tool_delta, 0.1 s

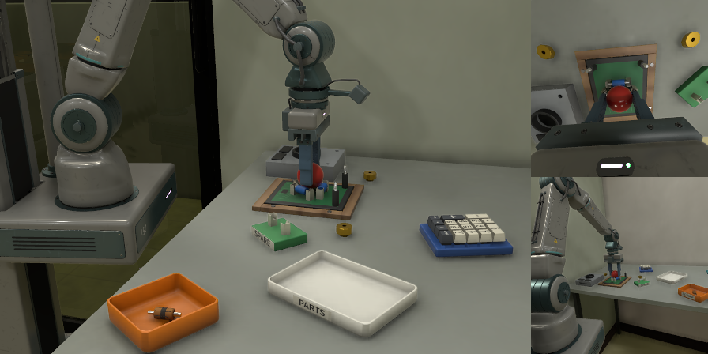R 70 346 992, 1 100 0, -30 0 -95, 46. Camera 396, -1 33 94, 100 3 0

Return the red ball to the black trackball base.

R500500501500500500518
